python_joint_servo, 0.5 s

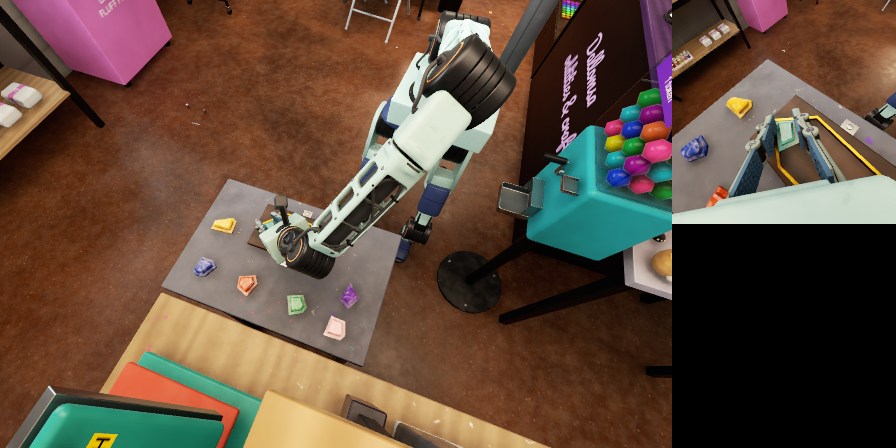R joints -11 62 -30 81 -20 60 -57, 506 -260 44, -34 -63 -69, -88 48 0, 30. Torso joints 398. Base. Camera 757 26 745, -41 -17 -90, -42 91 2
arm.servo_j([-0.185, 1.075, -0.518, 1.422, -0.346, 1.042, -1.001])
arm.gripper.move(0.030)
torso.move(0.398)
base.move(0.000, 0.000, 0.000)

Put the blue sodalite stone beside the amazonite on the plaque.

arm.servo_j([-0.187, 1.025, -0.524, 1.429, -0.368, 1.057, -1.038])
arm.gripper.move(0.048)
